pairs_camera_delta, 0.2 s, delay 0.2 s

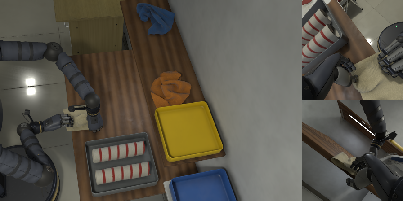R -446 117 1731, 52 21 83, 76 -56 -33, 34, tips 15 22 124, 21 71 125, 4 72 125, -13 71 122, -27 73 110. L -319 122 1717, -24 8 97, -19 -98 3, 16, tips 15 -31 124, 21 -62 125, 4 -62 125, -13 -62 122, -27 -65 109. Base. Camera 2424, 12 -53 -84

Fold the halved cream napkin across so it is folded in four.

R: position x=+0 y=+2 z=+2 rotation rx=-0.2 ry=-0.4 rz=+0.2 grip=-3 thumb thumb_x=+0 thumb_y=+0 thumb_z=+0 index index_x=+0 index_y=-1 index_z=-1 middle middle_x=+0 middle_y=-5 middle_z=-1 ring ring_x=+0 ring_y=+1 ring_z=+0 little little_x=+0 little_y=-1 little_z=+0 | L: position x=+10 y=+2 z=+0 rotation rx=+0.0 ry=-0.5 rz=-0.6 grip=-1 thumb thumb_x=+0 thumb_y=+0 thumb_z=+0 index index_x=+0 index_y=+0 index_z=+0 middle middle_x=+0 middle_y=-1 middle_z=+0 ring ring_x=+0 ring_y=+0 ring_z=+0 little little_x=+0 little_y=+0 little_z=+0 | base forward=+0 left=+0 turn_left=+0.0
